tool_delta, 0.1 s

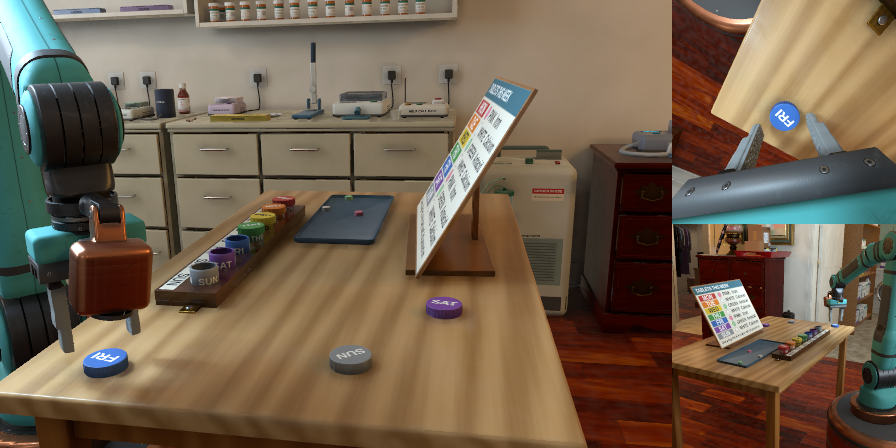R -266 286 630, 0 100 0, 81 0 59, 60. Camera 1091, -1 26 96, 100 3 0

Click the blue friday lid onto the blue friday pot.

R501501512500500500500
